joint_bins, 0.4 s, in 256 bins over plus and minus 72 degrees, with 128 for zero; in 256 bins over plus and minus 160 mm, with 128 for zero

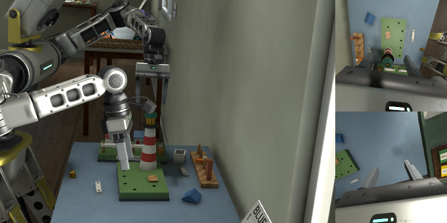R joints 76 71 -60 103 -96 96 25, 453 -370 248, 21 2 -98, 9 -100 0, 70. L joints 126 28 -117 97 -54 68 -28, 443 68 289, 2 -22 -98, -100 -9 0, 74. Torso joints 392. Base. Camera 680 -1565 728, -10 96 -28, 99 13 6

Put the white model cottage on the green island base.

128 128 128 128 128 128 128 162 137 144 113 141 120 130 148 173 128 128 128 128
